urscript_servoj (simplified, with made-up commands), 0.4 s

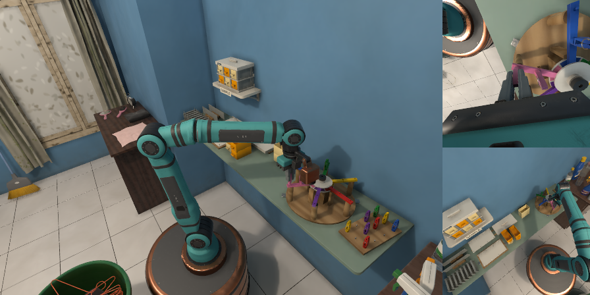R joints -7 -13 109 0 85 60, 514 59 997, 0 0 -100, 80 61 0, 9. Base. Camera 455 -783 1718, -22 81 -55, 98 19 -11
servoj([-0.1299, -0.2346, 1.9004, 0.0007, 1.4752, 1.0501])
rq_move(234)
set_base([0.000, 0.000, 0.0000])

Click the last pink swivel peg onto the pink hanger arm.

servoj([-0.1300, -0.2321, 1.9291, 0.0003, 1.4441, 1.0500])
rq_move(255)
set_base([0.000, 0.000, -0.0002])
